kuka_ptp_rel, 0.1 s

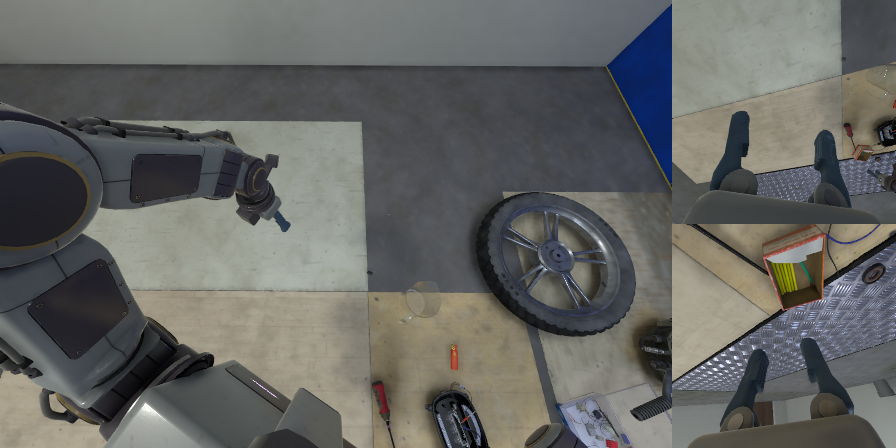R joints 58 33 -7 105 -6 19 -40, -63 -376 185, -49 -6 -87, 11 -99 0, 36. L joints 156 2 -10 127 -3 -29 -9, 324 269 503, 0 0 -100, 0 -100 0, 72. Torso joints 10. Base. Camera 208 28 1027, 31 18 -93, 50 -86 0

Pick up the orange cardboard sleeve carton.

R: PTP_REL {A1 -3.81, A2 -1.58, A3 1.64, A4 -5.42, A5 1.22, A6 -2.93, A7 1.65}
